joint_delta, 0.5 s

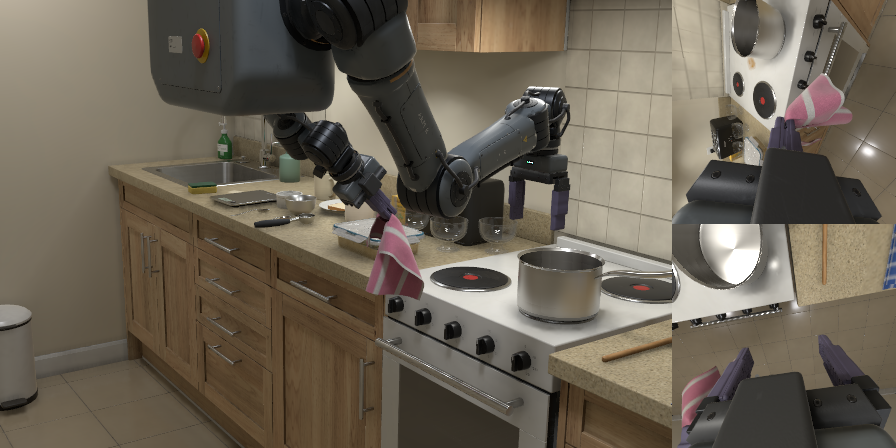R joints 31 -11 -12 78 -8 -110 23, 571 -77 1165, 0 0 -100, 0 -100 0, 94. L joints 64 52 -120 133 22 -77 -3, 401 163 1152, 71 0 -71, -71 0 -71, 2. Torso joints 786. Base. Camera -598 -1172 1519, 53 81 -23, 84 -55 0

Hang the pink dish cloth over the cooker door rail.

R500501498498505502497500 L508497487499511501497498 T456 B500500500
